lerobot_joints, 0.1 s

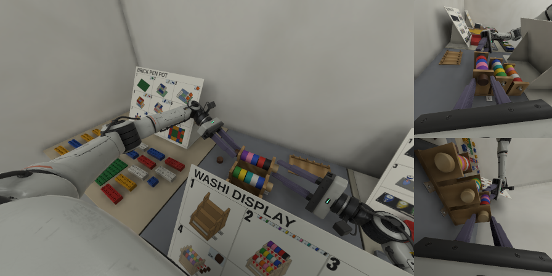R joints 29 33 -38 87 -61 42 -150, 550 -20 109, 34 93 -11, 32 0 95, 43. L joints 66 38 -66 52 -47 85 -78, 552 150 111, -13 -88 -46, -97 1 24, 43. Torso joints 385. Base. Camera 144 43 515, 67 39 -63, 51 -86 0
{"right_j1.pos": 29.4, "right_j2.pos": 32.6, "right_j3.pos": -38.2, "right_j4.pos": 87.3, "right_j5.pos": -61.3, "right_j6.pos": 41.6, "right_j7.pos": -150.0, "right_grip.pos": 33, "left_j1.pos": 66.1, "left_j2.pos": 37.6, "left_j3.pos": -66.4, "left_j4.pos": 51.6, "left_j5.pos": -46.7, "left_j6.pos": 85.1, "left_j7.pos": -77.7, "left_grip.pos": 34, "t1.pos": 385.4, "forward.pos": 0.0, "left.pos": 0.0, "turn_left.pos": 0.0}

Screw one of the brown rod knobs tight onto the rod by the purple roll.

{"right_j1.pos": 26.7, "right_j2.pos": 30.6, "right_j3.pos": -34.5, "right_j4.pos": 87.4, "right_j5.pos": -62.8, "right_j6.pos": 42.5, "right_j7.pos": -155.7, "right_grip.pos": 15, "left_j1.pos": 67.1, "left_j2.pos": 35.8, "left_j3.pos": -67.2, "left_j4.pos": 48.0, "left_j5.pos": -46.2, "left_j6.pos": 87.9, "left_j7.pos": -75.5, "left_grip.pos": 16, "t1.pos": 384.3, "forward.pos": 0.0, "left.pos": -0.1, "turn_left.pos": 0.0}
